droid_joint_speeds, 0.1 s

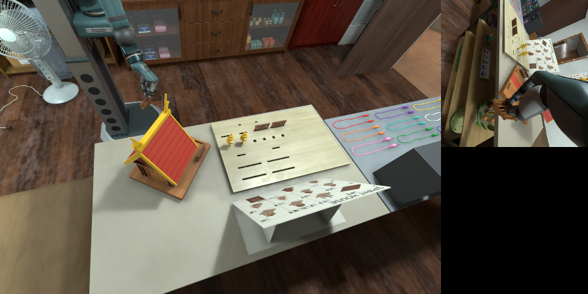R joints 68 33 125 -21 -35, 248 -477 939, -25 -30 -92, 76 -65 0, 0, tips 15 34 124, 16 53 126, 7 44 63. Torso joints 706. Base. Camera 353 -1205 1588, 19 51 -84, 97 -24 8

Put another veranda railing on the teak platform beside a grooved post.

[0.01, 0.13, -0.18, 0.01, -0.07, 1.00, 0.000, 0.000, 0.000, 0.000, 0.000, 0.000, 0.000, 0.000, 0.000, -0.001, 0.000, 0.000, 0.01]
